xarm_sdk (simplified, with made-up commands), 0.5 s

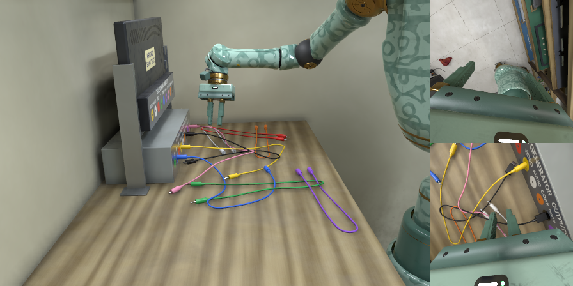R 176 -676 879, 34 14 -93, 41 -91 1, 22. L 461 242 886, 0 0 -100, 0 -100 0, 110. Base. Camera 1176 181 1230, -72 -62 -31, -64 77 -5
right.set_servo_cartesian([175.9, -676.0, 879.2, 179.2, -21.8, 24.5])
right.set_gripper_position(168)
left.set_servo_cartesian([461.1, 241.7, 885.7, -180.0, 0.0, 0.0])
left.set_gripper_position(850)
base.move(0.0, 0.0, 0.0)

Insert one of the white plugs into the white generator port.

right.set_servo_cartesian([184.3, -651.6, 837.2, 179.2, -21.8, 57.2])
left.set_servo_cartesian([461.0, 241.9, 885.3, -180.0, 0.0, 0.0])
base.move(0.0, -0.2, 0.0)
